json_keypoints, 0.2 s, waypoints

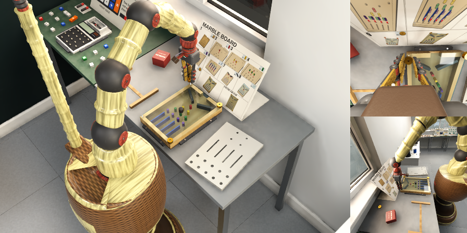R 603 163 85, 0 0 -100, -6 -100 0, 23. Camera -386 -840 1499, 42 48 -77, 71 -70 -5
{"arm": {"points": [603.0, 163.4, 204.6, 604.6, 184.6, 84.6, 602.2, 142.0, 84.6]}}

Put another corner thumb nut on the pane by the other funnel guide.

{"arm": {"points": [603.2, 163.7, 201.4, 604.3, 174.2, 81.4, 603.1, 153.0, 81.4]}}
